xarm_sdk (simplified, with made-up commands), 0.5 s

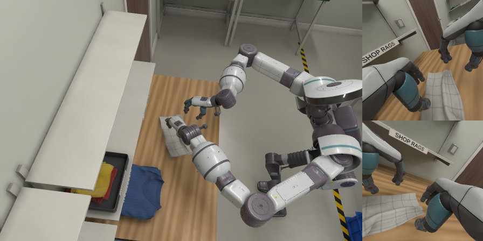R 774 -103 914, 24 3 -97, 90 -37 21, 56, tips 21 20 153, 30 96 155, 5 97 154. L 857 25 912, 6 -22 -97, -69 70 -20, 56, tips 21 -20 153, 30 -96 155, 6 -96 155. Base. Camera 828 881 2194, 1 -59 -81, -99 -10 7
right.set_servo_cartesian([773.8, -103.4, 914.0, 167.7, -6.9, 69.0])
right.set_gripper_position(398)
right.move_thumb(20.9, 20.2, 153.0)
right.move_index(30.1, 96.1, 154.7)
right.move_middle(5.5, 96.5, 154.5)
left.set_servo_cartesian([857.2, 25.1, 912.4, -168.5, -6.2, -136.8])
left.set_gripper_position(398)
left.move_thumb(21.3, -19.9, 153.1)
left.move_index(30.1, -95.8, 154.7)
left.move_middle(5.6, -96.4, 154.6)
base.move(0.0, 0.0, 0.0)

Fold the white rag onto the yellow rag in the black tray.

right.set_servo_cartesian([783.7, -79.1, 891.5, 171.2, -8.3, 54.6])
right.set_gripper_position(401)
right.move_thumb(21.1, 20.3, 153.0)
right.move_index(30.0, 95.5, 154.7)
right.move_middle(5.5, 96.6, 154.5)
left.set_servo_cartesian([879.3, 8.9, 890.7, -172.0, -7.8, -151.5])
left.set_gripper_position(401)
left.move_thumb(21.4, -19.6, 153.1)
left.move_index(30.1, -95.9, 154.7)
left.move_middle(5.7, -96.0, 154.6)
base.move(0.1, 0.1, 0.0)
